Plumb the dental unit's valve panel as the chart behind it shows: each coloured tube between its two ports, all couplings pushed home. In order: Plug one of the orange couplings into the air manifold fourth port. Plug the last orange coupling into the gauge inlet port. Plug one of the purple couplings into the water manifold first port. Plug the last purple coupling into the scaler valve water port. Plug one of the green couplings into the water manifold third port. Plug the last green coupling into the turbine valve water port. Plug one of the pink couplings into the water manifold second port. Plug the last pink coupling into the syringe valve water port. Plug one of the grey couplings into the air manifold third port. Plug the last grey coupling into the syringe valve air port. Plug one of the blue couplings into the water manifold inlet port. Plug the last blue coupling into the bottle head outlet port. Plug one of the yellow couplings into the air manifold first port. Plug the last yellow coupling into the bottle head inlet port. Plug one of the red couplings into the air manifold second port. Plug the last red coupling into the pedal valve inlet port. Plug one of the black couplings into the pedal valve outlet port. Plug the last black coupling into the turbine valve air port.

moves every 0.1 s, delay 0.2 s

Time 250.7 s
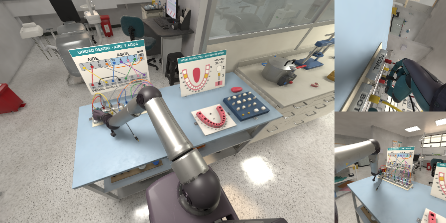C550 R391679399483540590402495483002t518535606i519558608m506545562r490543555l478542550e486592344

R502507499
R501507499
R501505499
hold
hold
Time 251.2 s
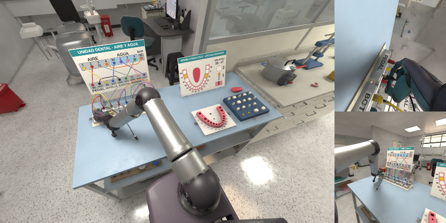C550 R391681399484539590401497483002t518535606i519558608m506545562r490543555l478542550e485593343

Rt502509496i501491495r500500501
Rt502511495i501489494
Rt503512494i502488493
Rt502514493i502486492
Rt502516492i501484490
